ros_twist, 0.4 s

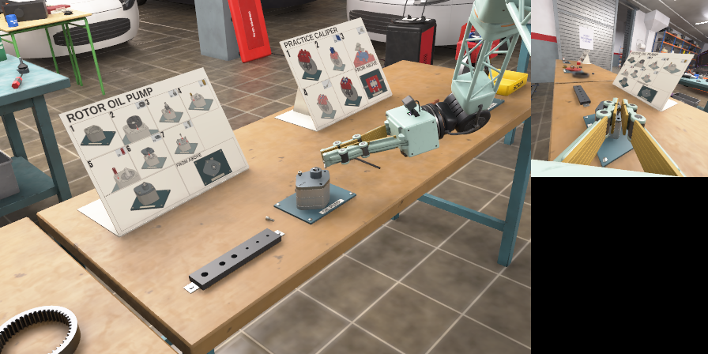R 768 -457 109, 54 81 -22, 83 -56 -1, 9. Base. Camera 60 378 644, 66 -58 -47, -68 -73 -6

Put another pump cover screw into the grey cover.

twist: {linear: {x: 0.002, y: -0.005, z: -0.010}, angular: {x: 0.06, y: -0.06, z: -0.03}}
gripper: {position: 0.000}
cmd_vel: {linear: {x: 0.000, y: 0.000}, angular: {z: 0.000}}
